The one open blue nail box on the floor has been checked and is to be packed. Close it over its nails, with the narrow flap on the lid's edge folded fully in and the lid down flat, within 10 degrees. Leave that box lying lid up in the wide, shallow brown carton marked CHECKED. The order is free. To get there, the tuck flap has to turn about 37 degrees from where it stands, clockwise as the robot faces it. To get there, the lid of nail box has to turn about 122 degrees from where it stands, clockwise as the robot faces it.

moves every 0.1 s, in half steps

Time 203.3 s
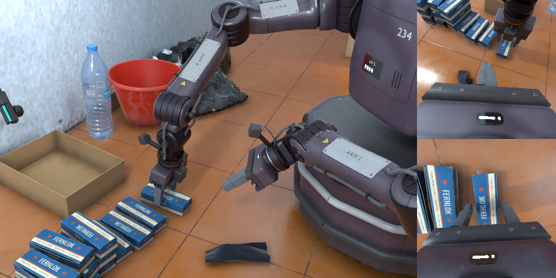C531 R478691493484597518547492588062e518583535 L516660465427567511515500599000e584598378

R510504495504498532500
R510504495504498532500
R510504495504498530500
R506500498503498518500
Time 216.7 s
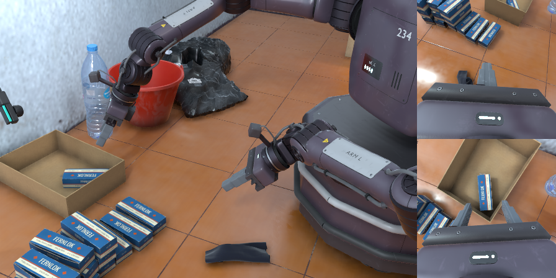C531 R433660516454589496494501600066e521568558 L516660465427567511515500599000e584599378

hold
hold
hold
hold
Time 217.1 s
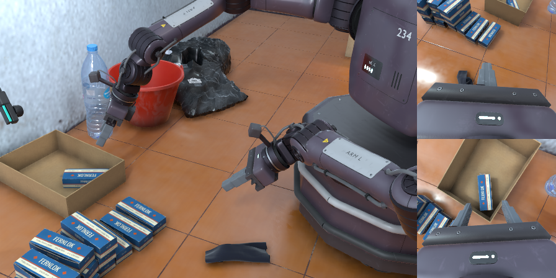C531 R433660516454589496494501600066e521568558 L516660465427567511515500599000e584599378

hold
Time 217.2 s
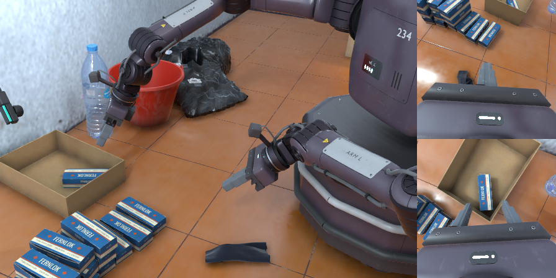C531 R433660516454589496494501600066e521568558 L516660465427567511515500599000e584599378

hold
hold
hold
hold
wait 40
done
